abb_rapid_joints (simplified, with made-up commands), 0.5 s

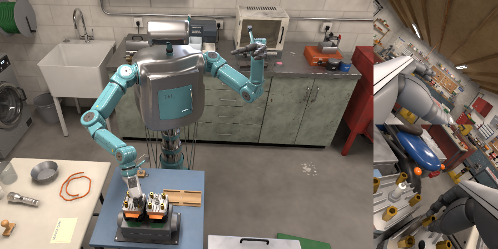R joints 63 48 -61 80 48 -60 36, 607 -342 987, 0 0 -100, 100 -8 0, 0, tips 7 37 125, 23 55 126, 6 45 69. L joints 75 22 -5 107 56 -69 85, 512 152 1552, 27 -96 5, -92 -28 -27, 96, tips 15 12 123, 21 -106 124, 4 -106 125. Torso joints 392. Base. Camera 1383 -418 2015, -73 28 -62, 36 93 0
T_ROB_R: MoveAbsJ [62.6,48.0,-60.8,79.6,48.5,-59.7,36.0], v10, fine, tool0;
T_ROB_R: g_MoveTo 0.0;
T_ROB_R: Set_thumb [7.0,37.1,124.7];
T_ROB_R: Set_index [22.9,54.8,125.7];
T_ROB_R: Set_middle [6.4,44.8,69.4];
T_ROB_L: MoveAbsJ [74.9,22.0,-4.5,107.5,55.7,-68.7,85.5], v10, fine, tool0;
T_ROB_L: g_MoveTo 96.0;
T_ROB_L: Set_thumb [15.1,11.9,123.1];
T_ROB_L: Set_index [21.2,-105.6,124.3];
T_ROB_L: Set_middle [4.1,-106.1,125.3];
Set_torso [391.5];
Set_base [0.0,0.0,0.0];

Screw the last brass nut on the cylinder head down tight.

T_ROB_R: Set_thumb [18.6,47.1,120.8];
T_ROB_R: Set_index [19.3,46.5,121.7];
T_ROB_R: Set_middle [6.4,44.7,68.5];
Set_base [-0.1,0.0,0.0];
